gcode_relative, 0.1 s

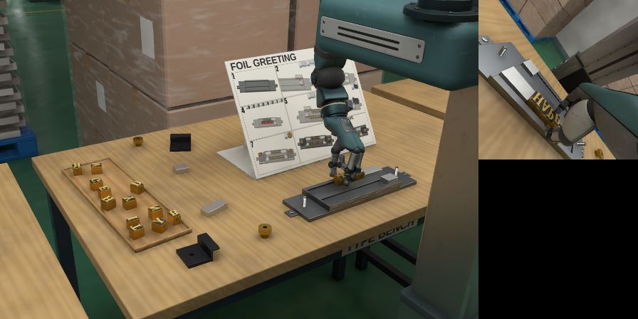R 335 -93 890, 1 22 -98, -100 4 -1, 19, tips 15 23 124, 15 71 125, 6 43 74. Base. Camera -449 706 1450, 76 -49 -43, -54 -84 1

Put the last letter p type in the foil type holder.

G91 G1 X-0.2 Y0.6 Z0.5 A0.5 B0.1 C0.5 S18.6
